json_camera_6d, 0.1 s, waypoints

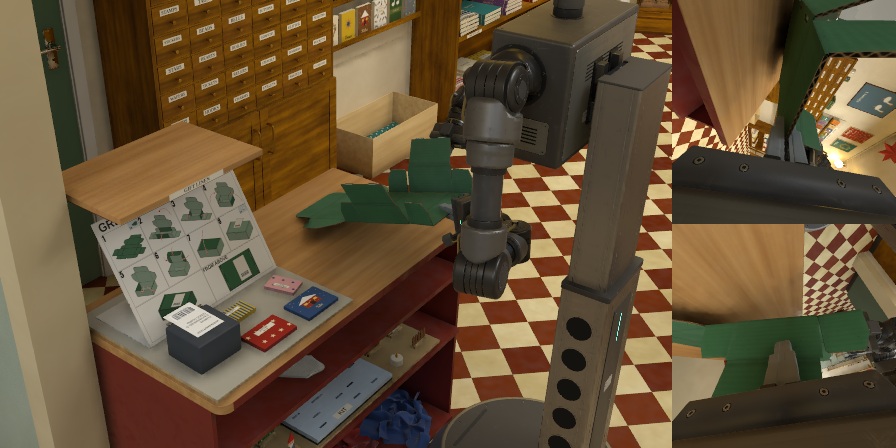R 281 -157 2393, -41 88 -25, 78 19 -60, 0. L 279 -38 2254, -45 -25 85, -18 -91 -36, 3. Base. Camera 1213, 0 -87 -50
{"right": {"position": [0.281, -0.157, 2.393], "rotation": [0.478, 0.439, 0.761, 0.779, 0.189, -0.599], "gripper": 0.000}, "left": {"position": [0.279, -0.038, 2.254], "rotation": [-0.874, 0.315, -0.371, -0.176, -0.915, -0.363], "gripper": 0.003}, "base": [0.000, 0.000, 0.000]}

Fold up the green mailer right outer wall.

{"right": {"position": [0.231, -0.130, 2.349], "rotation": [0.476, 0.441, 0.761, 0.780, 0.188, -0.597], "gripper": 0.000}, "left": {"position": [0.281, -0.041, 2.255], "rotation": [-0.881, 0.312, -0.354, -0.178, -0.914, -0.364], "gripper": 0.000}, "base": [0.000, 0.000, 0.001]}
